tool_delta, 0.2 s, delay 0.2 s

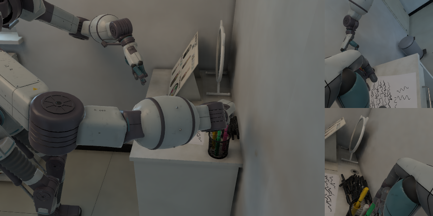R 210 692 875, 11 94 33, 57 -33 75, 0, tips 30 54 100, 26 60 154, 9 55 93. L -116 656 1167, 22 97 -4, -43 14 89, 38, tips 22 -18 144, 22 -98 145, 9 -54 92. Base. Camera 864, -1 57 82, 100 2 0

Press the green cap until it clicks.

R518518496501500500500t500501500i500499500m500500500 L499499500t500500500i499500500m500500499 B500500500
